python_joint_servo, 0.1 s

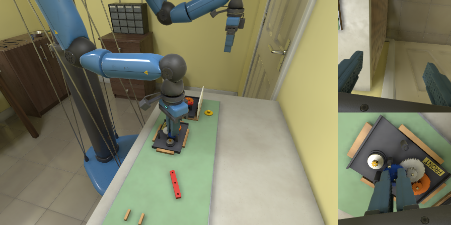R joints 3 8 88 0 -96 -57, 488 -235 899, 0 0 -100, -81 59 0, 12. L joints 1 30 85 0 -115 -1, 595 226 1061, 0 0 -100, 0 100 0, 94. Torso joints 815. Base. Camera 643 -655 1312, -30 74 -60, 93 36 -2
right.servo_j([0.048, 0.144, 1.535, 0.003, -1.676, -0.989])
right.gripper.move(0.012)
left.servo_j([0.020, 0.520, 1.490, 0.000, -2.010, -0.020])
left.gripper.move(0.094)
torso.move(0.815)
base.move(0.000, 0.000, 0.000)

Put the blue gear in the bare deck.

right.servo_j([0.048, 0.144, 1.534, 0.003, -1.675, -0.989])
right.gripper.move(0.027)
